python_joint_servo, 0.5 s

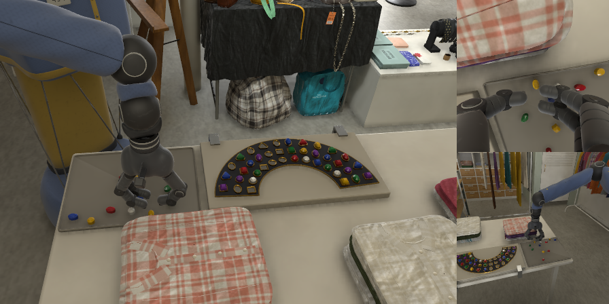R joints 115 32 -127 100 -64 17 -64, 796 -210 23, 0 0 -100, -77 -64 0, 19, tips 0 -21 159, 15 20 161, -15 20 160. Torso joints 521. Base. Camera 1338 -530 725, -52 54 -66, 70 71 3
arm.servo_j([2.013, 0.556, -2.211, 1.748, -1.118, 0.299, -1.124])
arm.gripper.move(0.019)
arm.move_thumb(0.000, -0.021, 0.159)
arm.move_index(0.015, 0.020, 0.161)
arm.move_middle(-0.015, 0.020, 0.160)
torso.move(0.521)
base.move(0.000, 0.000, 0.000)

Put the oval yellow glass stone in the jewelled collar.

arm.servo_j([1.969, 0.579, -2.170, 1.748, -1.154, 0.257, -1.157])
arm.move_index(0.015, 0.020, 0.160)
